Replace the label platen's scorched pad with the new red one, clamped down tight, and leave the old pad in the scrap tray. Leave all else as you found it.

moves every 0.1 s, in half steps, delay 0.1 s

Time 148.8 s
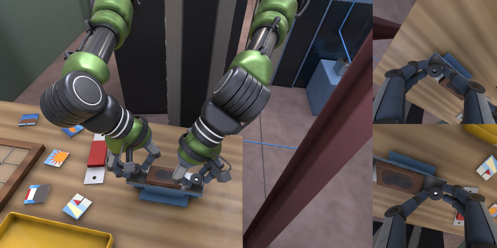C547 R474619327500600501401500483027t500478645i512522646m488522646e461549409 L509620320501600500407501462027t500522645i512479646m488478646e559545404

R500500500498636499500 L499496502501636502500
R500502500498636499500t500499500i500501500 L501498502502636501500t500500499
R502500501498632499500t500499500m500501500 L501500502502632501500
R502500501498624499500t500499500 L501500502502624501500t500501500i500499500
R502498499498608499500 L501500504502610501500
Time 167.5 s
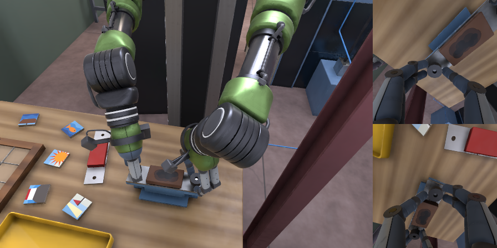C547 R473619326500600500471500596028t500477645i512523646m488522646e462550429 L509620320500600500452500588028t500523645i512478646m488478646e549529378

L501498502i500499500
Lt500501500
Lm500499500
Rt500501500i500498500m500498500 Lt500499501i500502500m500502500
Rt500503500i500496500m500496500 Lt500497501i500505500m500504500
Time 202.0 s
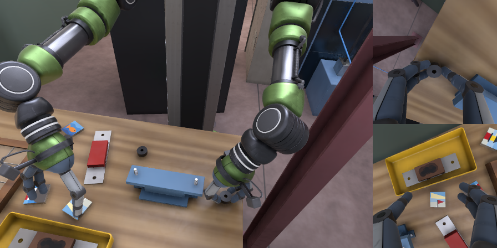C547 R437618308490592463412509546092t500445646i512555647m488553647e458550416 L528634317500600500405500470021t500519645i512483646m488481646e564544399

R522518635511586499500
R522520629515584506500
R519520616516576509500
R516518598516566511500
R510514574512552508500
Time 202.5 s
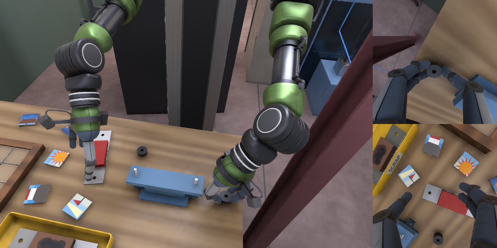C547 R441622336473595483455503589092t500445646i512555647m488554647e466548444 L528634317500600500405500470021t500519645i512483646m488481646e564544399

R506510554509538507500
R504504530503522503500
hold
R500500506
hold
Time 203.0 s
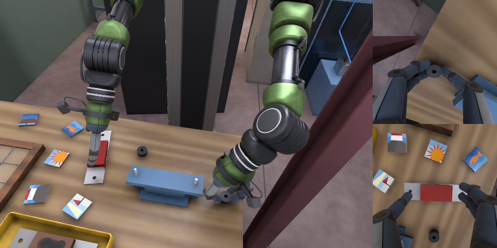C547 R442624347466594496479497598092t500445646i512555647m488554647e464547450 L528634316500600500405500470021t500519645i512483646m488481646e564543399

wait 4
R501500502
hold
hold
hold
R499508502502500501500
R499516502
R498526501
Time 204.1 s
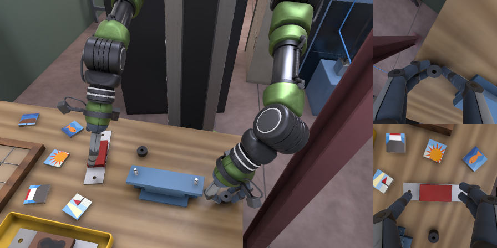C547 R442624348466594496479496598092t500445646i512555647m488554647e464547450 L528634317500600500405500470021t500519645i512483646m488481646e564544399

R499532502
R499532502
R501530502
R501524502
R501520502
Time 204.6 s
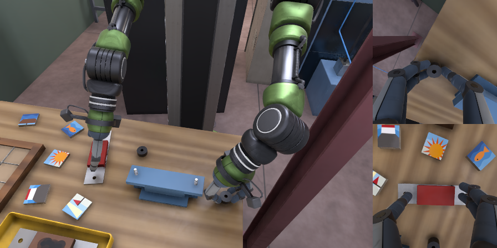C547 R442631348466594497479496598092t500445646i512555647m488554647e464548448 L528634316500600500405500470021t500519645i512483646m488481646e564544399

R499512502
R499506502
hold
hold
Rm500492500
Rm500476500
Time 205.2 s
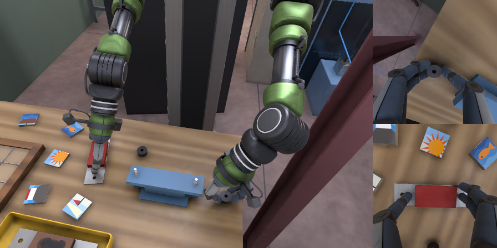C547 R442633348466594497479496598092t500445646i512555647m488554647e464548447 L528634317500600500405500470021t500519645i512483646m488481646e564543399

Rt500505500m500482502
Rt500521500m500483502 Li500508498m500512495
Rm500484502
Rm500483502
Rm500480501
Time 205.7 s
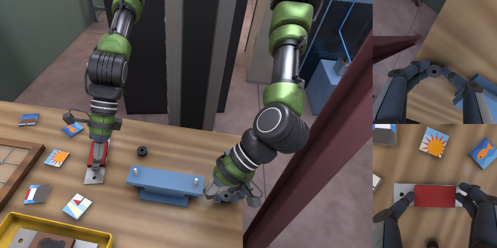C547 R442633348466594497479495598082t500453646i512555647m488548648e464548446 L528634317500600500405500470020t500520645i512483646m488482646e564543399

Rt500511499m500478500
hold
hold
R499486502
R499466502
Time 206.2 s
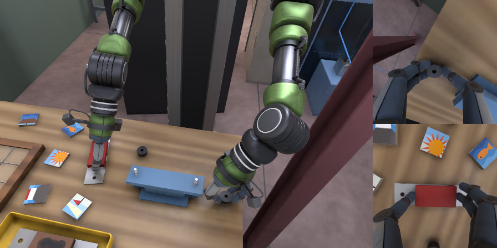C547 R442633348466594498480495598081t500453646i512555647m488549649e464548446 L528634317500600500405500470020t500520645i512483646m488482646e564544399

R500438500
R504416499498496501500
R521402493498486499500
R539400486500472500500
R564416472500454500500
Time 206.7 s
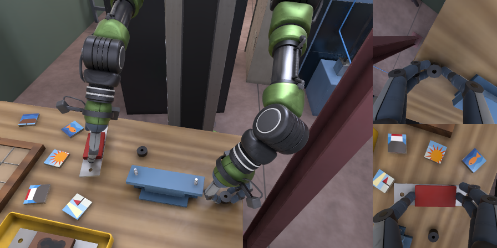C547 R443621347466594496477496597081t500453646i512555647m488548649e464547450 L528634316500600500405500470020t500520645i512483646m488482646e564544399

R584438461502436501500
R601464454500424500500
R608480448500416500500
R613492447500414500500
R615496445500412500500
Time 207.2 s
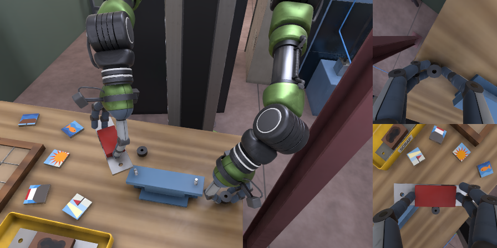C547 R460609339470594482438495578081t500453646i512555647m488548649e461547449 L528634316500600500405500470020t500520645i512483646m488482646e564544399

R615496445501412498500
R613498447501412498500
R606502449501418498500
R592508455501428498500
R565522471502452499500
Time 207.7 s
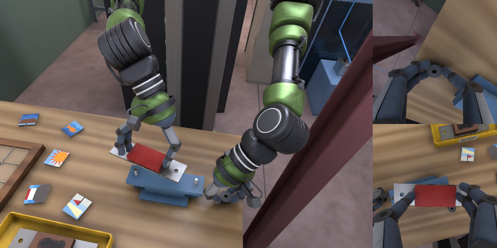C547 R483609327486594468404494526081t500453646i512555647m488548649e461550434 L528634316500600500405500470020t500520645i512483646m488482646e564544399

R534532485501474498500
R513528498500490500500
hold
hold
hold
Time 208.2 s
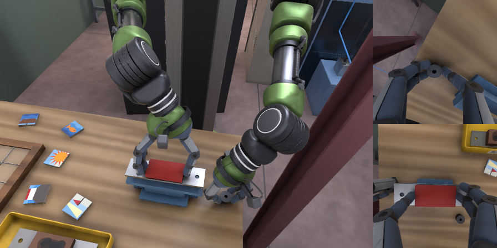C547 R492614323493594467400494504081t500453646i512555647m488548649e462550427 L528634316500600500405500470020t500520645i512483646m488482646e564544399

Lt500489496i500508497m500511496
R500498500
hold
hold
R499498502
hold
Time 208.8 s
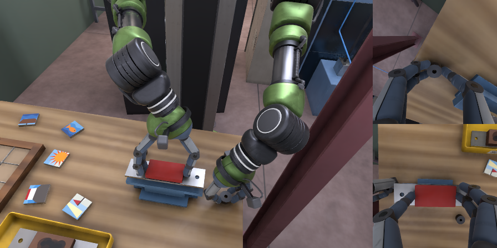C547 R492614323493594467400494504081t500453646i512555647m488548649e462550427 L528634316500600500405500470020t500520645i512483646m488482646e564544399

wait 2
R499498502502500501500
R499502502
R499506502
R501508502501500502500
R501510502
R501512502
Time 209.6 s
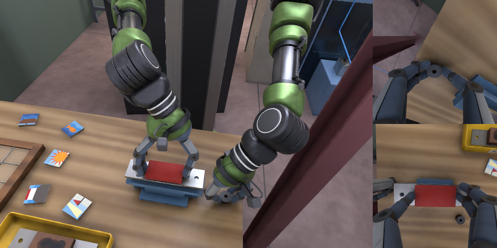C547 R492615323493594468400494504081t500453646i512555647m488548649e462550426 L528634316500600500405500470020t500520645i512483646m488482646e564544399

R499514502
R499512502
R499512502
R501512502
R501512502
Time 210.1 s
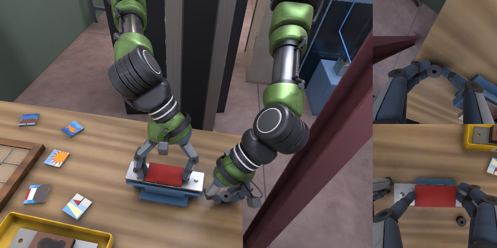C547 R492618323492594468400493504081t500453646i512555647m488548649e462550425 L528634317500600500405500470020t500520645i512483646m488482646e564544399

R501510502
R499508502
R499506502
hold
hold
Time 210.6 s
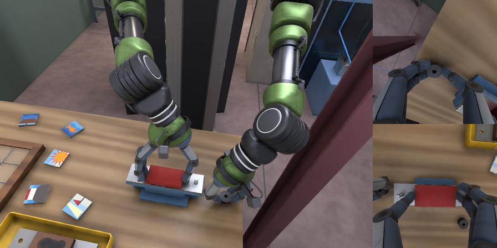C547 R492620323492594468400493504081t500453646i512555647m488548649e462550425 L528634316500600500405500470020t500520645i512483646m488482646e564544399

hold
R499502502t500506500m500490500
R499498502500500500500t500500501m500500501
R499486502t500498500i500502500m500502500
R498470506500498500500t500498500m500502500 Lt500488496m500510497
R485454525505486497500i500499500
R467448549512472495500t500498500m500501500
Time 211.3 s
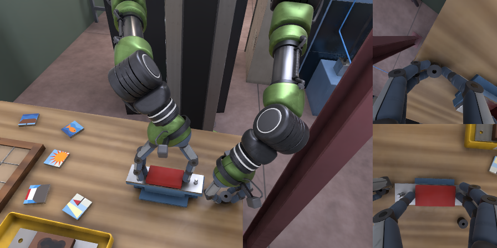C547 R492619323492594468400493504085t500451646i512556647m488550650e462550425 L528634316500600500405500470020t500520645i512483646m488482646e564544399

R446460580522452496500t500494500m500504499
R432478599530440496500m500504498
R426498608537434502500m500502497
R430514601540434507500t500498499m500501498
R444534580534438512500m500501499
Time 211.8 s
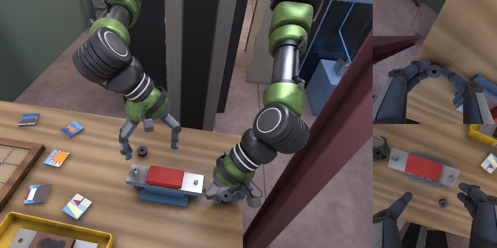C547 R481612338503598482404498472091t500445646i512554647m488553648e462550430 L528634317500600500405500470020t500520645i512483646m488482646e564544399

R463550558528444510500
R480554534517456507500
R491548516509466505500
R498530506
hold
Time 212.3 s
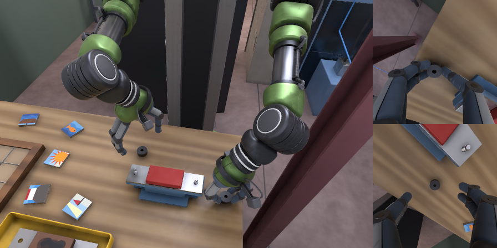C547 R473621350501600500422500438092t500444645i512554647m488554647e462550425 L528634316500600500405500470020t500520645i512483646m488482646e564544399

R501504502500498500500
hold
hold
hold
R501504502t500509500i500492500m500493499
R501512502t500513500i500488500m500489499
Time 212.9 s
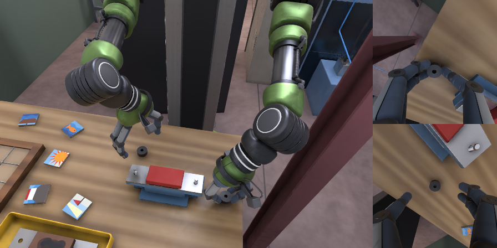C547 R473623350500600500424501435092t500445645i512554647m488554647e462550423 L528634317500600500405500470020t500520645i512483646m488482646e564544399

R501522504t500513500i500488500m500489500
R501528504t500512500i500488500m500488500
R501530502t500512500i500488500m500488500
R501530502t500512500i500488500m500488500
R501528502t500504500i500497500m500497500
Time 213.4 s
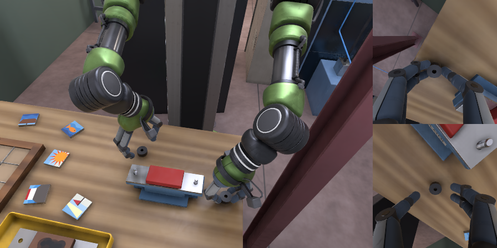C547 R473628351500600501424501435056t500464645i512537647m488537646e462550423 L528634316500600500405500470020t500520645i512483646m488482646e564544399

R501524502498500501500t500515497i500489498m500489498
R499520502t500501500i500499500m500499500
R499516502t500512497i500489498m500490498
R499510502500500500500t500496501i500500501m500500501
hold
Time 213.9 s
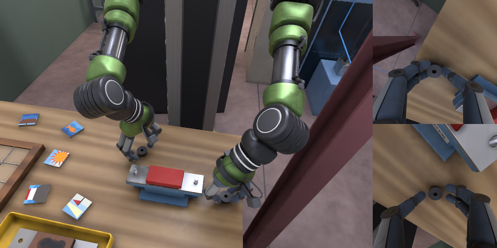C547 R473633351500600500424500435035t500475644i512527646m488527646e462550422 L528634316500600500405500470020t500520645i512483646m488482646e564544399

Rt500494502
hold
hold
Rt500508500i500491500m500492500
Rt500502500i500499500m500499500
Rt500506499i500495499m500495499
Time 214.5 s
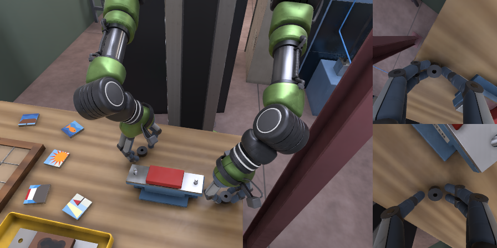C547 R473634351500600500424500435035t500473646i512525647m488526647e462550421 L528634316500600500405500470020t500520645i512483646m488482646e564544399

Rt500505500i500494500m500495500
Rt500505500i500495500m500495500
Rt500504500i500496500m500496500
Rt500504500i500496500m500495500
Rt500505499i500496499m500497499
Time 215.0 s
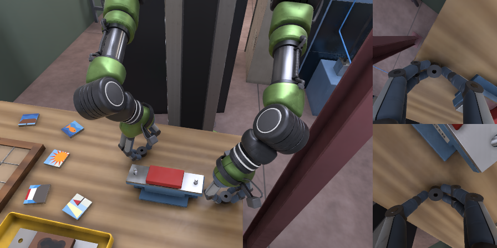C547 R473634351500600500424500435024t500479645i512520647m488521646e462550421 L528634316500600500405500470020t500520645i512483646m488482646e564544399

Rt500509497i500493498m500493498
Rt500512495i500491497m500491497
R501490502500502500500 L501490502
R501472502500506500500t500511496i500490497m500489497 L501474502
R501448502500514500500 L499450502
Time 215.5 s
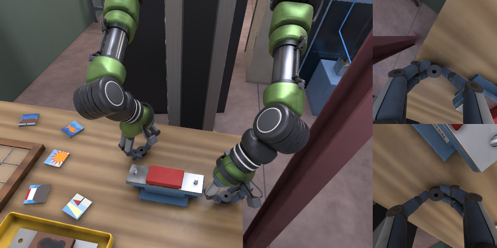C547 R473633351500600500424500435020t500482644i512518646m488520646e462550421 L528634316500600500405500470020t500520645i512483646m488482646e564544399

R500426500500520500500 L499426502500498500500
R502410486500524500500 L488412505500488500500
R500402463500524500500 L473404507500474500500
R501414430500518500500 L451416511500454500500
R500440396 L432438512500438500500
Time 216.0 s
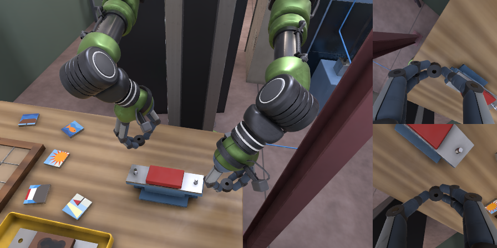C547 R473617347500600500415500447020t500482644i512518646m488520647e462550424 L525618317500600500408500461021t500520645i512483646m488482646e565546405

R501468386500498500500 L423464514500428500500
R503492401500486500500 L424482512500428500500
R502508434500478500500 L437498509499442502500
R502518470500476500500 L458516509499462502500
R502516492498480499500 L479522509499480502500
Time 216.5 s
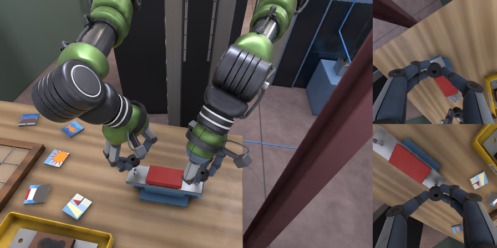C547 R473612327500600500418500443020t500482644i512518646m488520647e461548404 L511612319500600500435501424020t500520645i512483646m488482646e561547410

L494516507
R501502502
R501500502500498500500
hold
hold
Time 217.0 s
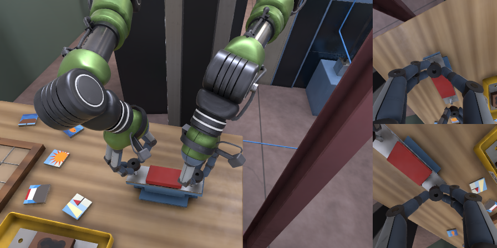C547 R474614327500600500422500437020t500482644i512518646m488520647e462547402 L509615320500600500439500420020t500520645i512483646m488482646e560546410

L501500502
R501502502 L501502504
R502504501 L502506507
R502508501 L503508505
R502510501 L503510505
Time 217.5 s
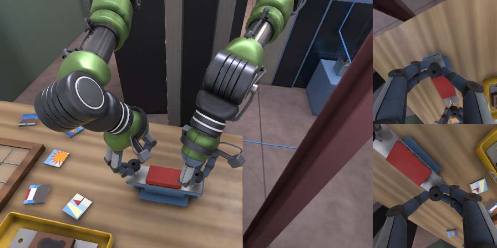C547 R474615327500600500423500437020t500482644i512518646m488520647e462547401 L509615320500600500439500420020t500520645i512483646m488482646e560547410

R501510502 L501510502
R501512502 L501512502
R501510502t500510497m500488496 L499510502
R499510502 L499510502
R499510502 L499510502
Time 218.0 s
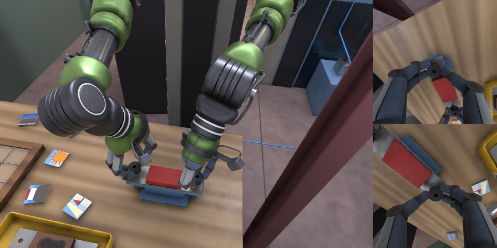C547 R474618327500600500423500437020t500481645i512517646m488519647e462547401 L509618320500600500439500421020t500520645i512483646m488482646e560547410

R499510502 L501510502
hold
hold
hold
R501500502500508500500 L500502500500508500500
